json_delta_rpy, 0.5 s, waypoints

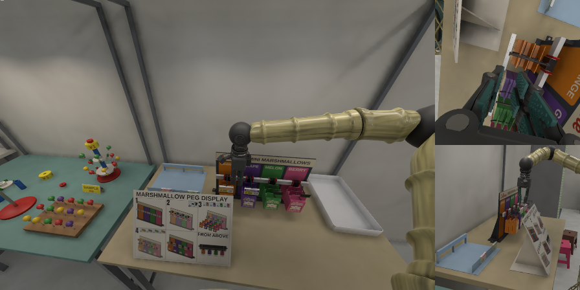R 597 -87 278, 2 -1 -100, 99 -11 2, 24. Base. Camera 140 0 760, 84 0 -55, 0 -100 0

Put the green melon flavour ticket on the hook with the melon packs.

{"arm": {"position": {"x": 30.3, "y": 119.9, "z": -10.0}, "rotation": {"roll": 0.2, "pitch": -0.6, "yaw": 0.0}, "grip": 0.24}, "base": {"forward": -0.1, "left": 0.0, "turn_left": 0.0}}
